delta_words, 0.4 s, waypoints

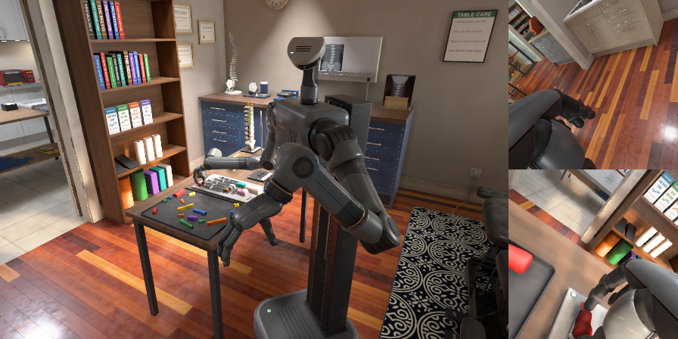R -327 799 1675, -4 100 2, -78 -4 62, 17, tips 17 23 124, 25 68 125, 6 44 63, -13 42 57. L -16 434 575, 0 100 0, 95 0 32, 96, tips 17 13 122, 29 -106 123, 6 -107 125, -18 -107 121. Base. Camera 833, 0 39 92, 100 1 0

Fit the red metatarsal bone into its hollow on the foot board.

R up 13 open 8t500495500i500506500m500500507r500498507 L right 0 B500500500
